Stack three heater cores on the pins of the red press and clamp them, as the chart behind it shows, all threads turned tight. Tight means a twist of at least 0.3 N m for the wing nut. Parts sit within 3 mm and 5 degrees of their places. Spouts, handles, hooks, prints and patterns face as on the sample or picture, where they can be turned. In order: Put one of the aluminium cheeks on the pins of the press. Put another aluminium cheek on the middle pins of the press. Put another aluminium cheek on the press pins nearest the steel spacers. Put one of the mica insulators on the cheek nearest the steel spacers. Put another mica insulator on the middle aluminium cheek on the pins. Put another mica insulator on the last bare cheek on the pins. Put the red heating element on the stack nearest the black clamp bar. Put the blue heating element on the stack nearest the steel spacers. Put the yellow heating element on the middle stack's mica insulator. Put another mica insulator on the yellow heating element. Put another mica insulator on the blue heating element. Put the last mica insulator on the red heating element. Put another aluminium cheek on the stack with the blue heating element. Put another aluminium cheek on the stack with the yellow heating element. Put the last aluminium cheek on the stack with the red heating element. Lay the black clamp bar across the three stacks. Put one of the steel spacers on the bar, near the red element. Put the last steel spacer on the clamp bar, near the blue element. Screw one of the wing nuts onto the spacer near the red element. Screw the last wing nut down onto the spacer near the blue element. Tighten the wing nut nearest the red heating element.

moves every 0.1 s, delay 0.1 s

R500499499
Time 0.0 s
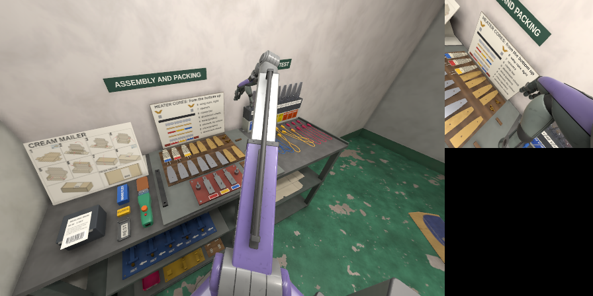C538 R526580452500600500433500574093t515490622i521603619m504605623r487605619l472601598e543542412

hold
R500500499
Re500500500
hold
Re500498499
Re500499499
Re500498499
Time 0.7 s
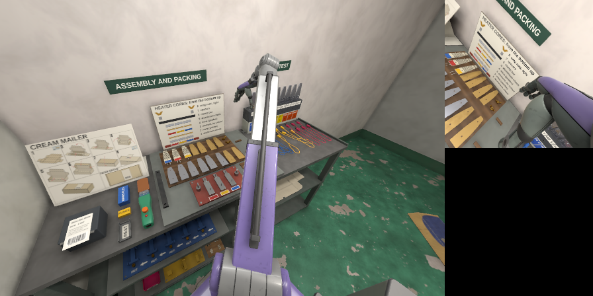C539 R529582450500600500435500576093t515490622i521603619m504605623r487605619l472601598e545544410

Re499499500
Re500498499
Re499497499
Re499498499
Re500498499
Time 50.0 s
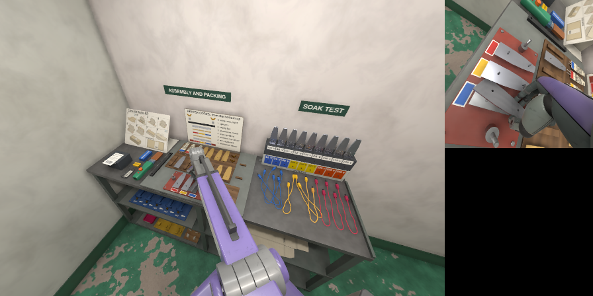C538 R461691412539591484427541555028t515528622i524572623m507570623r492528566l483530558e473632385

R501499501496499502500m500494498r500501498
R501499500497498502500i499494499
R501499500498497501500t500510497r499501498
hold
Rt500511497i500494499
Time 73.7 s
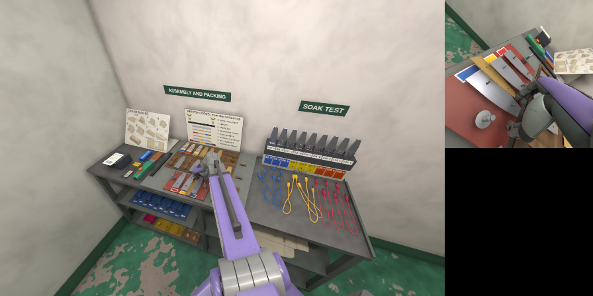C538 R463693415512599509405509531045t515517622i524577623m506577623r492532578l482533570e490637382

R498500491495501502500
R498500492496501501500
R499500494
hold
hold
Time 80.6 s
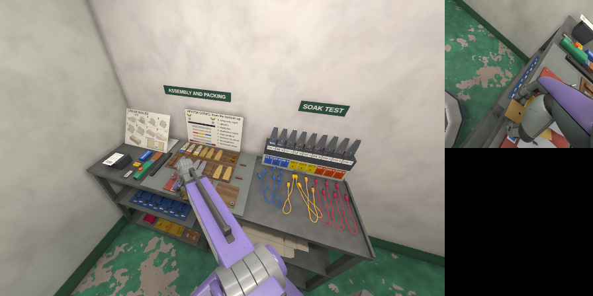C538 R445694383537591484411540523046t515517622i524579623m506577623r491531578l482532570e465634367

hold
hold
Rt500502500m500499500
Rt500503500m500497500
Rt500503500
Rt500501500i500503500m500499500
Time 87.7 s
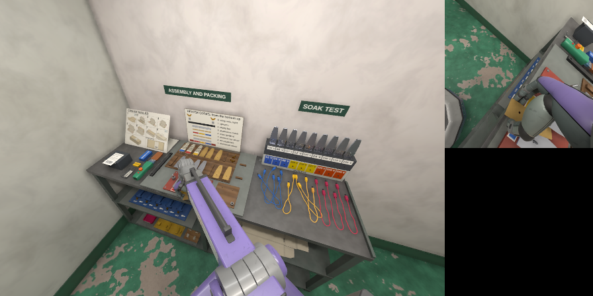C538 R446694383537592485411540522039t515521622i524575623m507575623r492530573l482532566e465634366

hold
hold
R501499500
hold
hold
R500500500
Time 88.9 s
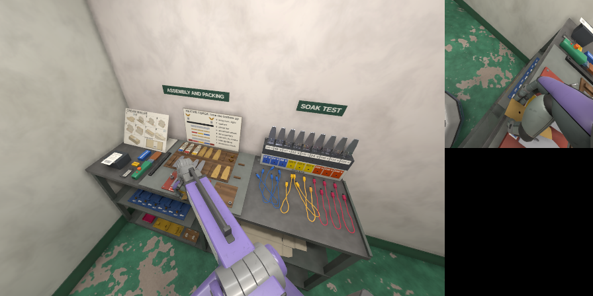C539 R445694381536592485411539524039t515521621i524575623m507575623r492530573l482532566e465634363

R488499505 B489493500
R489500504 B490494500
R491499503 B492496501
R494500502 B495498501
hold
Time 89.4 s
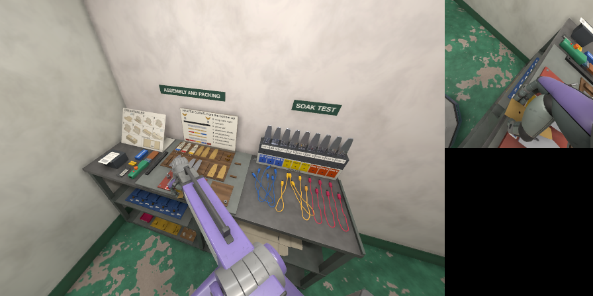C538 R439692382536592484411539525039t515521621i524575623m507575623r492530573l482532566e459633365

R500500500
hold
hold
R502498499501500501500
R504498499501499502500
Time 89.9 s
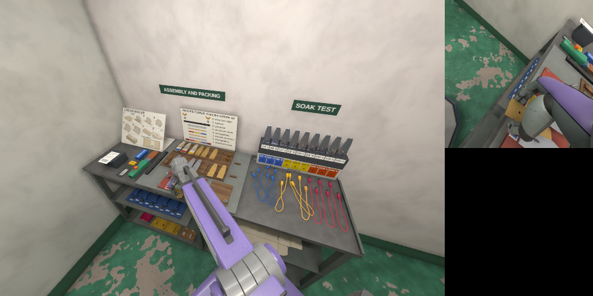C538 R438692382536592485411539525039t515521621i524575623m507575623r492530573l482532566e459633365

R505497498502499504500
R505497498502499505500
R504497498502499507500
R503498499501499508500
R503498500501500509500
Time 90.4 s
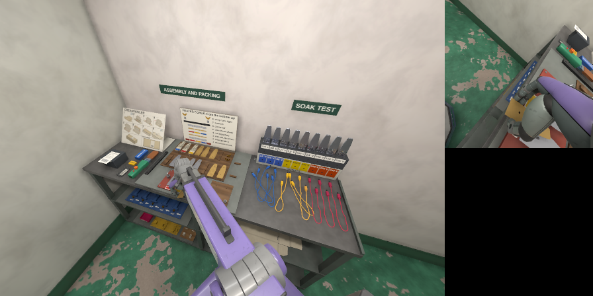C538 R440691382528595488408531524039t515521621i524575623m507575623r492530573l482532566e465632362

R503498500501501509500
R502498500501500509500
R502498500500500509500
R502498500500500509500
R502498499500501509500
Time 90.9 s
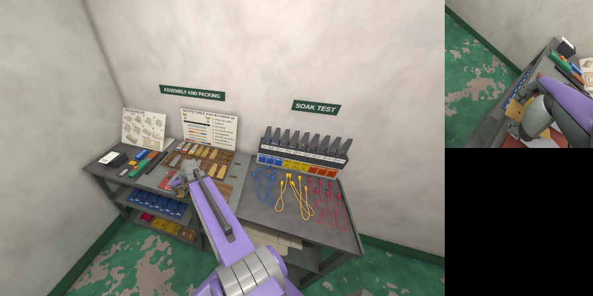C538 R440691382516598489405518525039t515521621i524575623m507575623r492530573l482532566e471633362

R502498500501501509500
R503498500501501509500
R503498500501500510500
R503498500500500509500
R502498500500500508500
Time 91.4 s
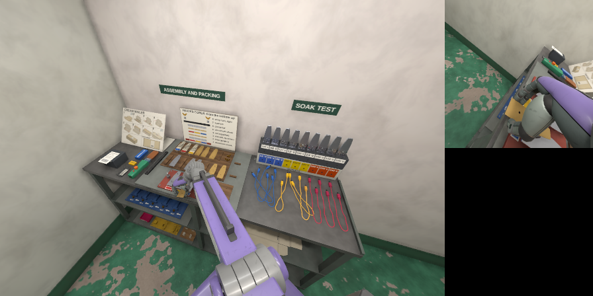C538 R440690382500600490403503526039t515521621i524575623m507575623r492530573l482532566e478636360

R501498500500501506500
R501499500500500504500
R501499500500500502500
hold
hold
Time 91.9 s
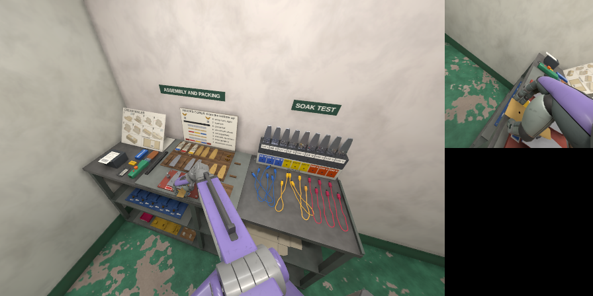C538 R441689382491599491404494526039t515521621i524575623m507575623r492530573l482532566e482638360

hold
R499501501501500500500
R498501501502501499500
R497502502503502499500
R497501502
R497502503503501500500
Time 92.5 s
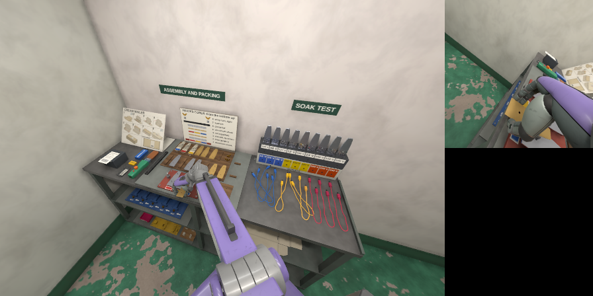C538 R440690383492599493404494528039t515521621i524575623m507575623r492530573l482532566e481638359

R497502503503501500500
R497502502503502500500
R498501502502502500500
R499501501502501500500
hold
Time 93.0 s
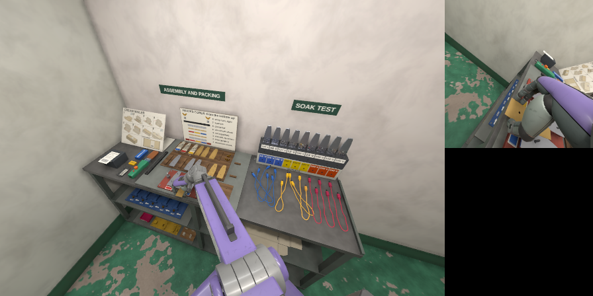C538 R438691384492600497405493530039t515521621i524575623m507575623r492530573l482532566e479639358

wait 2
Rt500501500i500499500m500499500
Rt499500500i500499500m500501500r500500501l501500500
Rt500499500i500501500r500500501l501500500
Rm500501500r500500499l499500500
Rt500499500i500502500m500501500r500500499l499500500
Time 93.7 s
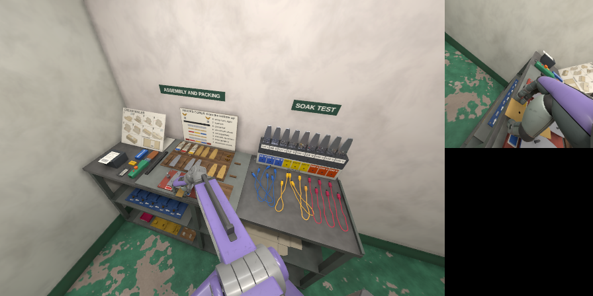C538 R438691384492600498405493530041t515520622i524575623m507576623r492530574l483531566e479639358

Rt500498500i500502500m500502500r499500500l500500501
Rt500497500r500500502l501501502
Rr500501503l501501504
Ri500501500r500501503
hold
R501500501500500499500l500500502
R501500503500499498500
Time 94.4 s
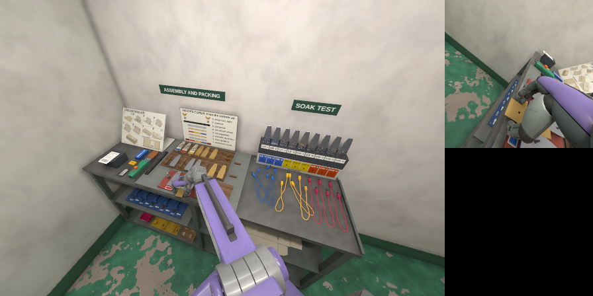C538 R438691384492600498405493530046t515517621i524578623m507578623r491531578l482532569e479639358

R501500505501499498500
R502500506501499497500
R502501507501499497500
R502500507501499497500
R501500505501499498500
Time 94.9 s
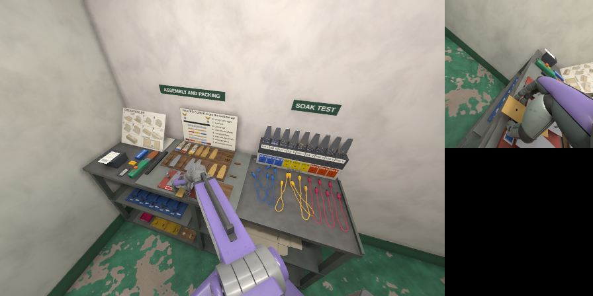C538 R439692386496600499404497528046t515517621i524578623m507578623r491531578l482532570e478638360

hold
hold
hold
R501499500500499501500i500499500m500499499
R501499501t500502500i499498500m500498499r500499498l501500499
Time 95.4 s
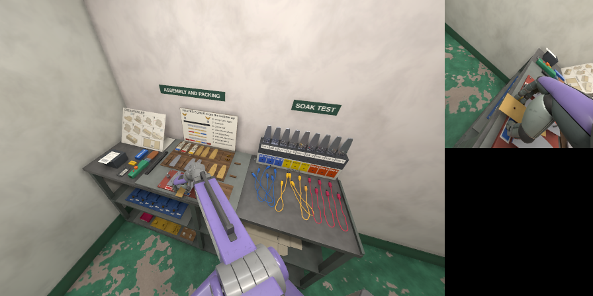C538 R439692388498600500404498527046t515517621i524578623m507578623r491531578l482532570e477638361

R500500501500499501500t500500501i500499500m500498500r500500499l500501501
R500500500t500503500i500497500m500497500r499500500
Ri500498500m500499500r500500499l501500500
Rt500501500i500499500r500499500l500500501
hold
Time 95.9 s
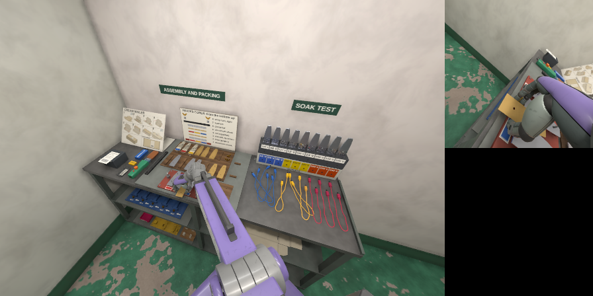C538 R439692388497600500403497526041t515519622i524575623m507575622r491531578l482532570e478638362

Rt500502500i500499500m500499500r500500498l501500499
Rr500499497l501500498
Rt500501500r500501500l501501501
Rt500503500r500501500l500500501
Rr500500498l501500500
Ri500499500r500499496l501500498
R501498500i500498500m500498500l501500498
R501495500r500499497l501500498
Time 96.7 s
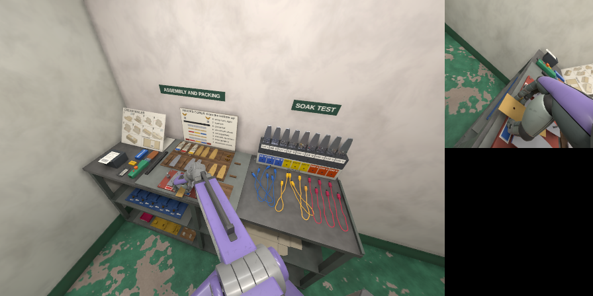C538 R439692388497600500404497526039t515521622i524575623m507575623r491531576l482532569e478638362

R500492500
R500491500501500500500t500503499
R501490500503500499500
R502490500504500499500t500502500m500499500
R505490503504501499500t500498500i500501500m500501500r500501503l500501502
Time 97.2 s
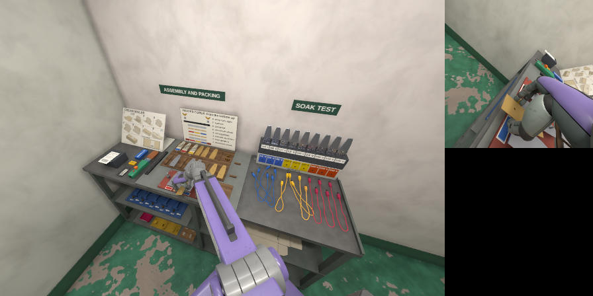C538 R439689388497600501404497526036t515522622i524573623m507574623r492530574l482532566e478636361

R510493509502502500500m500501500
R515496514501503500500l500501502
R518499517500504500500r500500502l500500502
R519500516500504500500
R518501515500504500500l500500502
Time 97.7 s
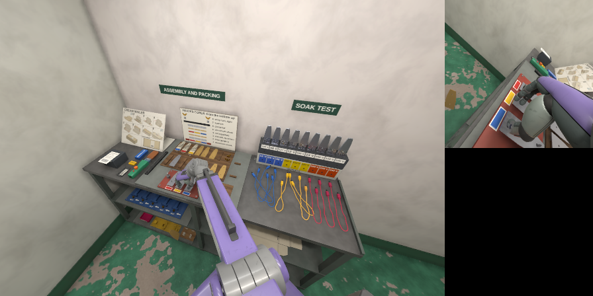C538 R444686393498600505404497529039t515521622i524574623m507574623r492531577l482532569e481634362

R514502512500503500500
R508503508
R504503503501501500500
hold
hold
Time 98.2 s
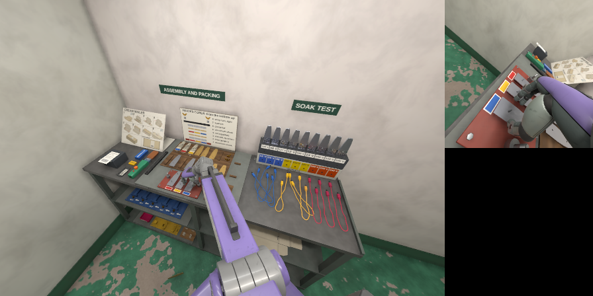C538 R450688398498600505406497534039t515521622i524574623m507574623r492531578l482532570e486635365

R500499500
hold
hold
R500490500
R500481500
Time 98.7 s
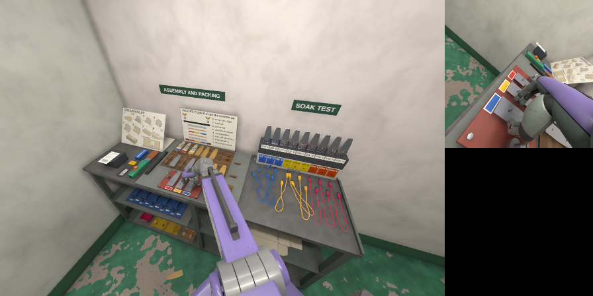C538 R450687398498600505406496534039t515521622i524574623m507574623r492531579l482532570e485634365

R499475498500499500500
R498475495499498500500
R493480489499494500500
R487487482500489499500
R481495474500484499500
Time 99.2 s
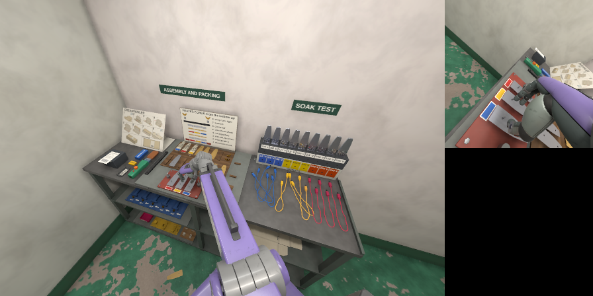C538 R447677394498600505404497527039t515521622i524574623m507574623r492531579l482532570e483626364

R477498469500481499500
R475499466499479499500
R475499465499479499500
R474499465499478499500
R474500465499478500500
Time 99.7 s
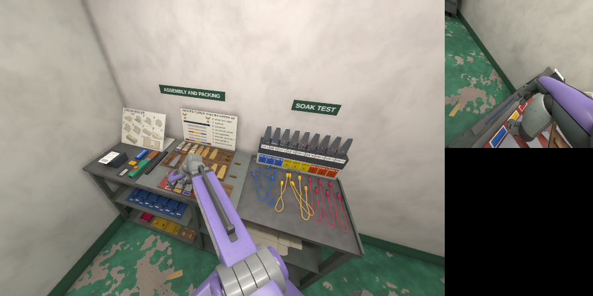C538 R435676378499600504400500493039t515521622i524574623m507574623r492531579l482532570e473625359

R474500466498478500500
R475500465498479499500
R475499465499479499500
R474499465499479500500
R474499465499479500500
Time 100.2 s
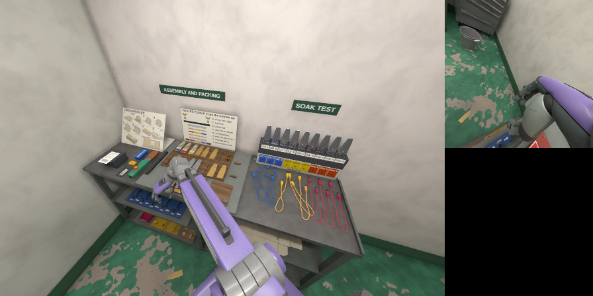C538 R422676362500600503409501458039t515521622i524574623m507574623r492531579l482532570e460625354

R474500465498479500500
R475500465498478500500
R475500466499478500500
R476501467499479500500
R476503468499479500500
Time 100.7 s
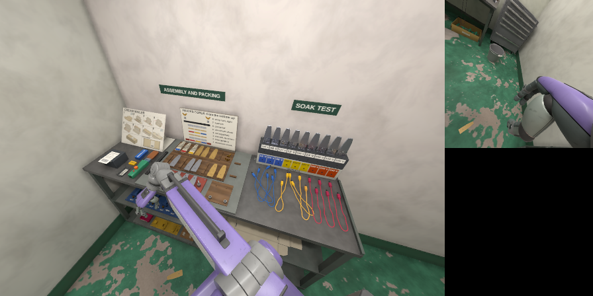C538 R409677345500600502430501429039t515521622i524574623m507574623r492531579l482532570e443625348

R479510471498479500500
R482519475499479500500
R486530481499479500500
R490539486499479500500
R494547491499479500500
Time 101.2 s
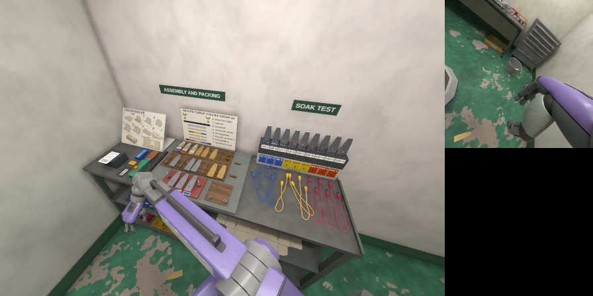C538 R401688334500600500459500409039t515521622i524574623m507574623r492531579l482532570e428634345

R496554494500479500500
R499558498500480500500
R500560499500481500500
R501560500500481500500
R501560500500481500500
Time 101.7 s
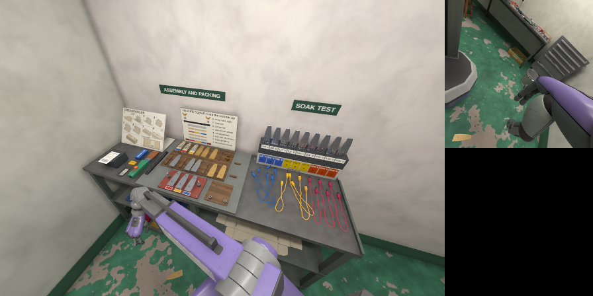C538 R399716332500600500491500400039t515521622i524574623m507574623r492531579l482532570e417658346

R501561501500481500500
R501559500500481500500
R501557500500482501500
R501552500500484501500
R501541500500487500500
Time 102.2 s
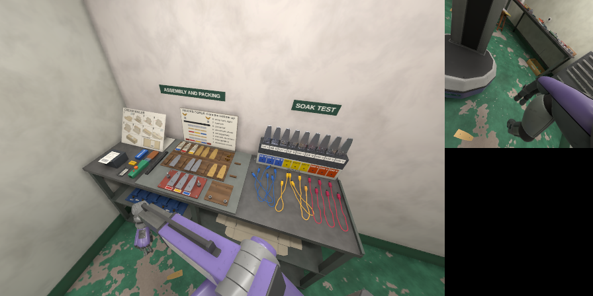C538 R400745332500600499522499402039t515521622i524574623m507574623r492531579l482532570e408684346

R501529500501491500500
R500514500501495500500
R501505500
hold
hold
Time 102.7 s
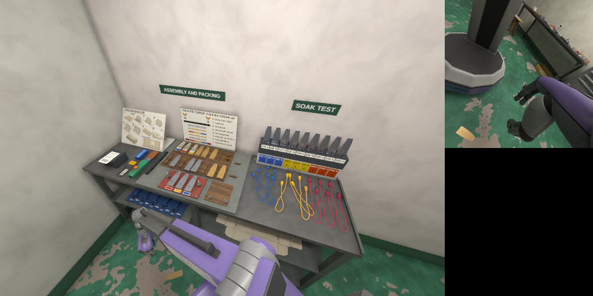C538 R400753332500600500531500405039t515521622i524574623m507574623r492531579l482532570e406691345

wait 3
R501500500
R501503500e501504501
R501508500e500508501
R500512501e499513500
R500514501e500516501
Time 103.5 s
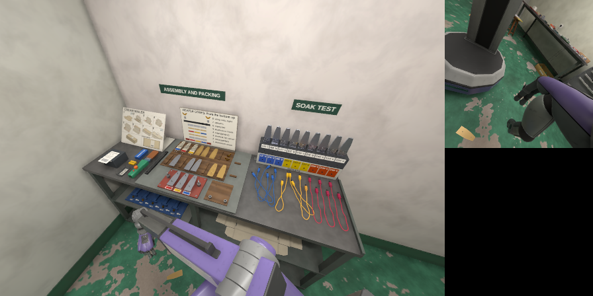C539 R404755336500600500533500406039t515521622i524574623m507574623r492531579l482532570e410693349

R501518500e500518501
R501521500e500522500
R501524500e500525500
R501528500e500528501
R501530500e500531501
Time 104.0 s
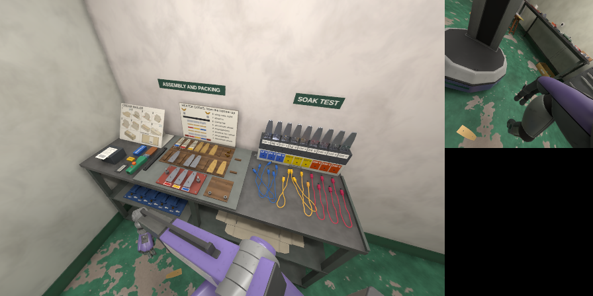C540 R402761335500600500531500405039t515521622i524574623m507574623r492531579l482532570e408701348

R500529500e500530500
R500525500e499526500
R501523500e500524500
R501523500e501525500
R501523500e500525501
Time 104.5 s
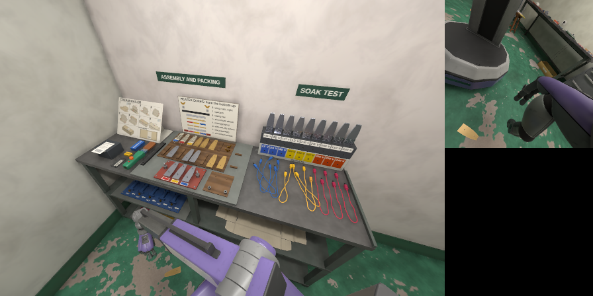C539 R400757333500600500532500405039t515521622i524574623m507574623r492531579l482532570e406695346

R500523500e500525500
R500526500e500527501
R500526500e500527501
R501524500e500525500
R501524500e501525500
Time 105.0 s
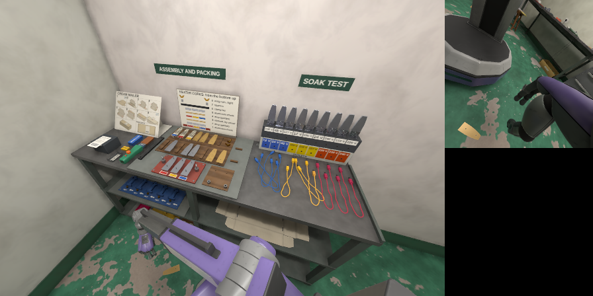C539 R396759337500600500532500405039t515521622i524574623m507574623r492531579l482532570e402697350

R501523500e500524501
R501524500e500525501
R500523500e500524501
R500524500e500525501
R500524500e500525501
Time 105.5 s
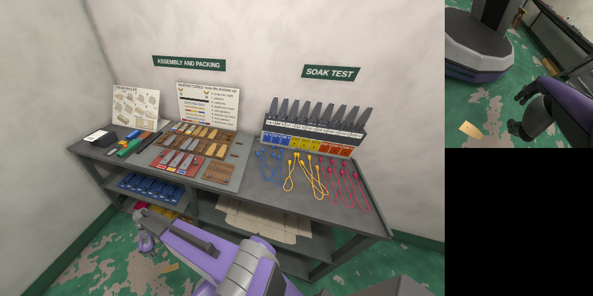C539 R401755332500600500532500405039t515521622i524574623m507574623r492531579l482532570e407693345

R501525500e500526501
R501525500e500526501
R501526500e500526501
R500525500e500526501
R500525500e500526501
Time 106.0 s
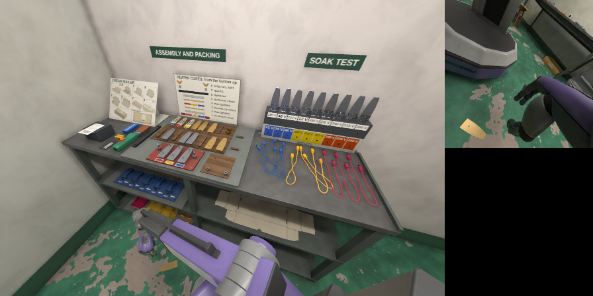C538 R400760339500600500532500405039t515521622i524574623m507574623r492531579l482532570e406697352

R500524500e500525501
R501523500e500525500
R501524500e500525501
R500525500e500526501
R500526500e500527501
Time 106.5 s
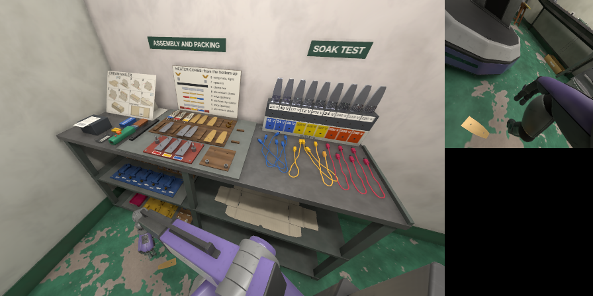C539 R398765335500600500532500405039t515521622i524574623m507574623r492531579l482532570e404704347

R500526500e500527501
R501525500e500526501
R501524500e500525501
R500524500e500525501
R500523500e500525501
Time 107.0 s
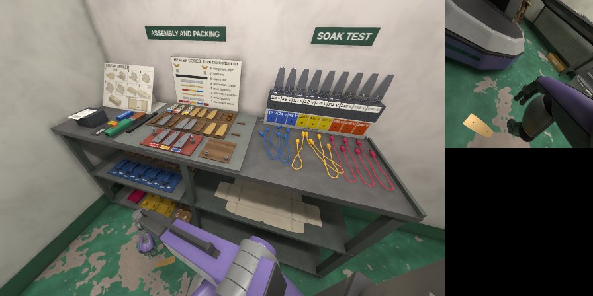C538 R403756339500600500532500405039t515521622i524574623m507574623r492531579l482532570e409695352

R500522500e500524501
R500519500e500521500
R500516500e501518500
R500513500e500514501
R501509500
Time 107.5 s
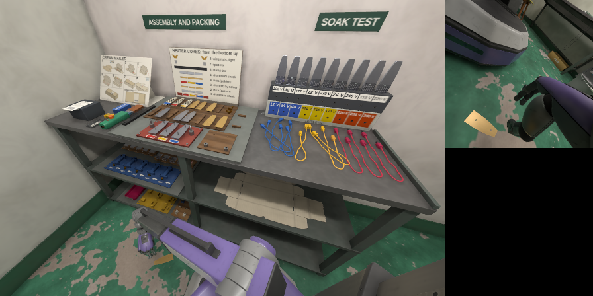C539 R397756335500600500532500405039t515521622i524574623m507574623r492531579l482532570e403695347

R501505500
hold
R500501500
hold
hold
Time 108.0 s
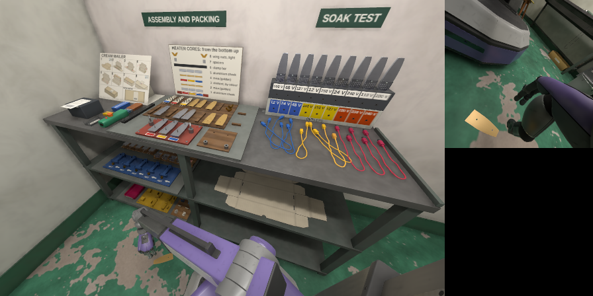C538 R401753337500600500532500405039t515521622i524574623m507574623r492531579l482532570e407691350

hold
R500500500
R500504500e500505501
R500511500e501513500
R501519500e500520501
R501524500e500525501
R500531500e500531501
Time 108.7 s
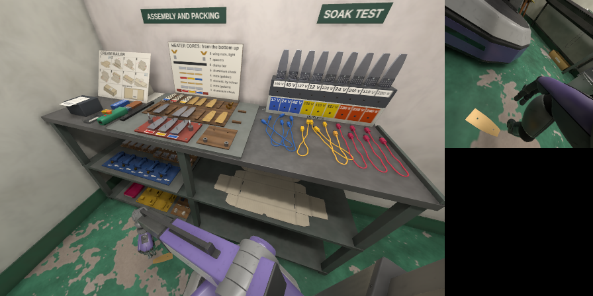C538 R400756334500600500533500406039t515521622i524574623m507574623r492531579l482532570e406696347

R500531500e499532501
R500528500e500528501
R500523500e500524501
R500522500e500523501
R500523500e500524501
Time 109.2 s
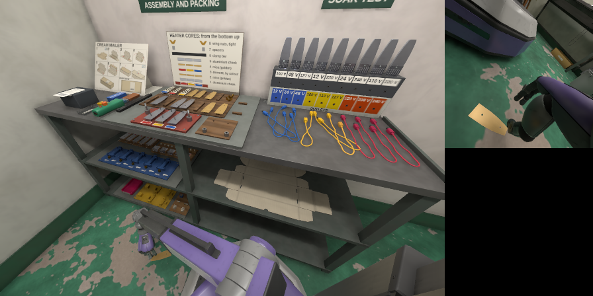C539 R403757335500600500532500405039t515521622i524574623m507574623r492531579l482532570e408695348

R500525500e500526501
R500525500e500526501
R500525500e500526501
R500522500e500523501
R500517500e500518501
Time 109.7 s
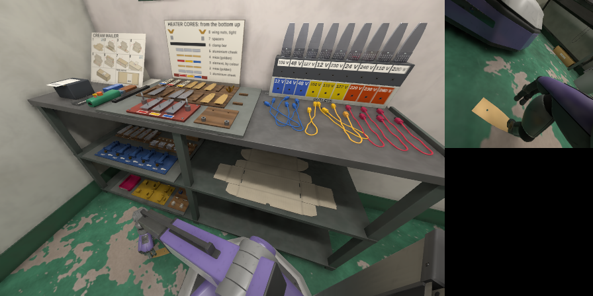C538 R402758340500600500531500405039t515521622i524574623m507574623r492531579l482532570e408695353

R500509500
hold
hold
hold
hold
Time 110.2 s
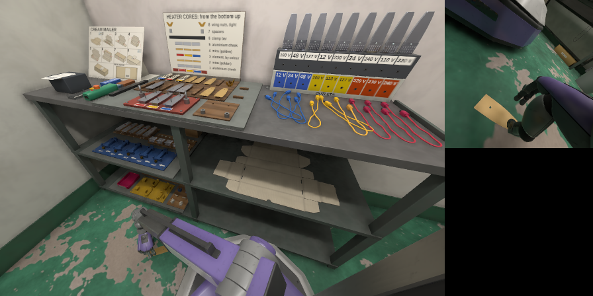C538 R398756336500600500532500405039t515521622i524574623m507574623r492531579l482532570e404694349

hold
Rt500499501i500501500m500499500
Rt500494501i498509500m499491497
Rt500484502i497518499m498479488
Rt500475500i494521497m499468473
Rt501480500i494516497m501475473
Ri495510497m501486482
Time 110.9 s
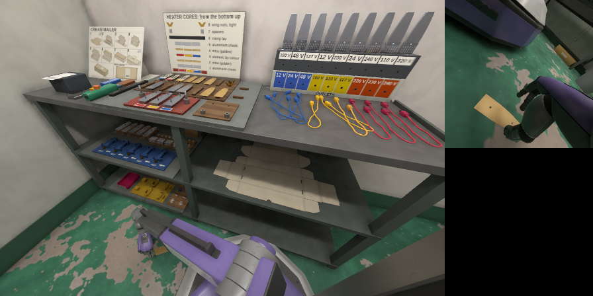C538 R398756336500600500532500405055t515500623i519594621m505546604r492531579l482532570e404694349

Rt500493499i498506498m501494492
Ri499504499m500497493
hold
R501505501t500502500i500496501
R503515503t500506500i499493502
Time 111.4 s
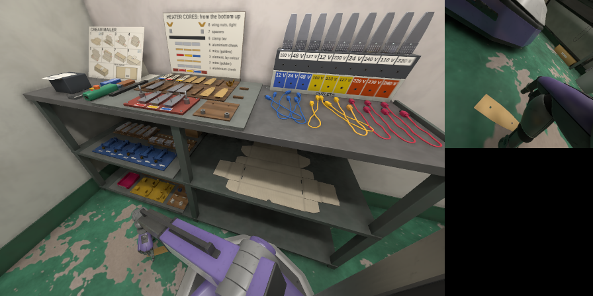C538 R398756336500600500532500405064t515491622i516603619m506537588r492531579l482532570e404694349

R504525504t500510500i499491503
R504530505t500510500i500492502
R503526504t500509497i500492498
R502518502499500501500t500510490i500491491
R501510500t500510488i500490486
